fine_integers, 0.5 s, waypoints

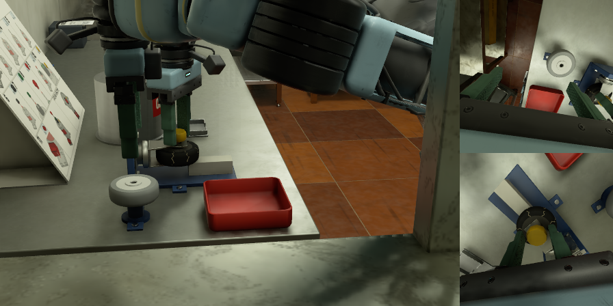R 528 -35 82, 0 0 -100, 33 94 1, 41. L 557 187 160, -1 1 -100, 15 -99 -1, 110. Camera 374 1003 451, 6 -93 -36, -100 -6 -1
52808,-3514,8203,5323,30923,86,4082,55652,18659,16048,-31259,-2410,152,11000

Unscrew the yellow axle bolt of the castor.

52809,-3509,8203,17693,25891,47,4082,55631,18688,16037,-31260,-2412,154,11000
